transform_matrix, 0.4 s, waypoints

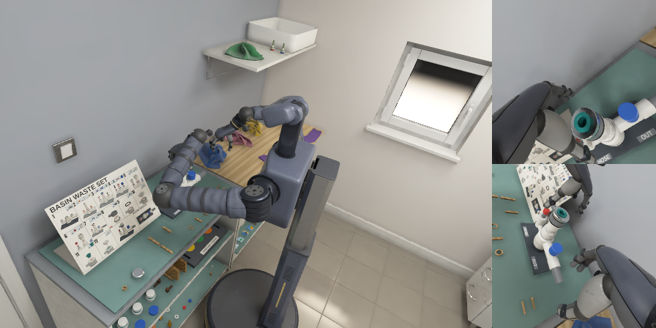R 408 -238 284, 0 0 -100, 83 56 0, 67, tips 15 6 125, 24 88 125, 6 87 126, -10 40 66, -22 39 60. L 525 -46 264, 0 0 -100, -98 19 0, 96, tips 16 12 123, 24 -105 124, 6 -105 126, -10 -40 66, -21 -39 60. Base. Camera -96 983 1131, 23 -79 -57, -92 -37 14
right matrix: -0.560 0.829 0.000 0.408 0.829 0.560 -0.001 -0.238 -0.001 -0.001 -1.000 0.284; gripper: 0.067; thumb: 0.015 0.006 0.125; index: 0.024 0.088 0.125; middle: 0.006 0.087 0.126; ring: -0.010 0.040 0.066; little: -0.022 0.039 0.060
left matrix: -0.194 -0.981 -0.002 0.525 -0.981 0.194 0.005 -0.046 -0.004 0.003 -1.000 0.264; gripper: 0.096; thumb: 0.016 0.012 0.123; index: 0.024 -0.105 0.124; middle: 0.006 -0.105 0.126; ring: -0.010 -0.040 0.066; little: -0.021 -0.039 0.060
base: 0.000 0.000 0.000

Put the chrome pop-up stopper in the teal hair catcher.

right matrix: -0.560 0.829 0.000 0.408 0.829 0.560 -0.001 -0.238 -0.001 -0.001 -1.000 0.285; thumb: 0.015 0.005 0.125; little: -0.022 0.039 0.059
left matrix: -0.203 -0.979 -0.002 0.530 -0.979 0.203 0.005 -0.027 -0.005 0.003 -1.000 0.268; gripper: 0.078; thumb: 0.015 0.001 0.124; index: 0.024 -0.090 0.125; middle: 0.006 -0.094 0.125; little: -0.021 -0.040 0.059
